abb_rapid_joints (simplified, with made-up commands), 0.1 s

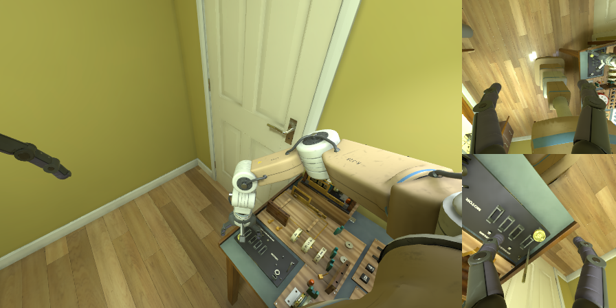R joints 67 27 -107 78 -59 -15 86, 368 -247 51, 0 0 -100, 57 82 0, 119, tips 0 -68 146, 0 68 147. L joints 148 3 -133 81 -65 62 -111, 401 160 530, 0 0 -100, 0 -100 0, 126, tips 0 75 146, 0 -74 147. Torso joints 670. Base. Head -30 40. Camera 90 -43 741, 66 -38 -65, -50 -87 0
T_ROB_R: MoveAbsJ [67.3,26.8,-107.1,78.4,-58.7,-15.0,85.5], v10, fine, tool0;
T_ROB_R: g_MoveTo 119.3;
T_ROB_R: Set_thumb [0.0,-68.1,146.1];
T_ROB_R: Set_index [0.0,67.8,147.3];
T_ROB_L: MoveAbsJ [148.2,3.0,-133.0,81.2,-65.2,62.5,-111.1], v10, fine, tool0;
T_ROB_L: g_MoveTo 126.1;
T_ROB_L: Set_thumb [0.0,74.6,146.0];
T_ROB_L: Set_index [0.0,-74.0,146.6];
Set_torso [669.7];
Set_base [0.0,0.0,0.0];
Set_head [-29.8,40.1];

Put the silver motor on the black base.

T_ROB_R: MoveAbsJ [67.1,29.3,-106.1,82.5,-59.4,-16.1,88.5], v200, fine, tool0;
T_ROB_R: g_MoveTo 101.7;
T_ROB_R: Set_thumb [0.0,-58.1,146.1];
T_ROB_R: Set_index [0.0,57.8,146.3];
Set_base [-0.1,0.3,0.0];
Set_head [-29.7,40.1];
